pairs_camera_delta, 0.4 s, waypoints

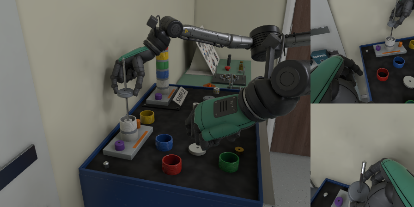R -86 -38 786, -14 99 -7, -94 -11 31, 30, tips 16 14 125, 15 73 125, 6 45 62, -10 43 56, -22 42 51. L 113 63 553, 10 59 80, 99 4 -15, 40, tips 15 -9 125, 15 -85 125, 6 -43 74, -10 -40 66, -21 -39 60. Base. Camera 461, -3 -91 -41

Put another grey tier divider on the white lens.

R: position x=+1 y=+59 z=+28 rotation rx=-0.1 ry=+0.0 rz=+0.0 grip=-15 thumb thumb_x=+1 thumb_y=+17 thumb_z=-2 index index_x=+2 index_y=-16 index_z=-4 middle middle_x=+0 middle_y=+0 middle_z=+0 ring ring_x=+0 ring_y=-1 ring_z=+1 little little_x=+0 little_y=+0 little_z=+0 | L: position x=+0 y=+0 z=+0 grip=-1 thumb thumb_x=+1 thumb_y=+0 thumb_z=-1 index index_x=+0 index_y=+0 index_z=+0 middle middle_x=+0 middle_y=+0 middle_z=+0 ring ring_x=+0 ring_y=+0 ring_z=-1 little little_x=+0 little_y=+0 little_z=+0 | base forward=+0 left=+0 turn_left=+0.0
